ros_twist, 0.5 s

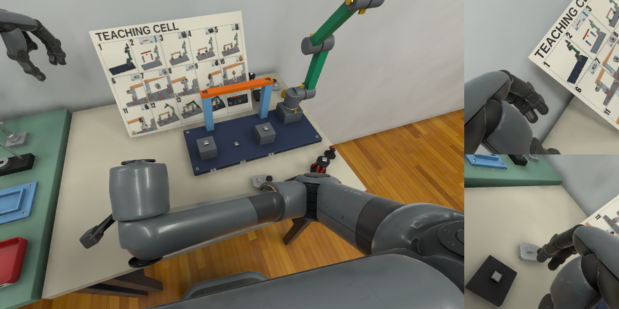R 357 148 70, 0 -1 -100, 86 50 0, 71, tips 16 3 124, 27 90 125, 6 91 125, -13 40 67. L 632 305 254, 0 1 -100, -96 29 0, 45, tips 17 -16 123, 26 -78 124, 6 -77 125, -13 -40 66. Base. Head -11 54. Camera 121 -14 523, 57 -12 -81, -20 -98 0

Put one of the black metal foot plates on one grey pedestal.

right_twist: {linear: {x: -0.038, y: 0.075, z: -0.012}, angular: {x: 0.01, y: 0.00, z: 0.06}}
right_gripper: {position: 0.071}
right_thumb: {thumb_x: 0.000, thumb_y: 0.000, thumb_z: 0.000}
right_index: {index_x: 0.000, index_y: 0.000, index_z: 0.000}
right_middle: {middle_x: 0.000, middle_y: 0.000, middle_z: 0.000}
right_ring: {ring_x: 0.000, ring_y: 0.000, ring_z: 0.000}
left_twist: {linear: {x: 0.000, y: 0.000, z: 0.000}, angular: {x: 0.00, y: 0.00, z: 0.00}}
left_gripper: {position: 0.045}
left_thumb: {thumb_x: 0.000, thumb_y: 0.000, thumb_z: 0.000}
left_index: {index_x: 0.000, index_y: 0.000, index_z: 0.000}
left_middle: {middle_x: 0.000, middle_y: 0.000, middle_z: 0.000}
left_ring: {ring_x: 0.000, ring_y: 0.000, ring_z: 0.000}
cmd_vel: {linear: {x: 0.000, y: 0.000}, angular: {z: 0.000}}
head: {pan: 0.00, tilt: 0.00}
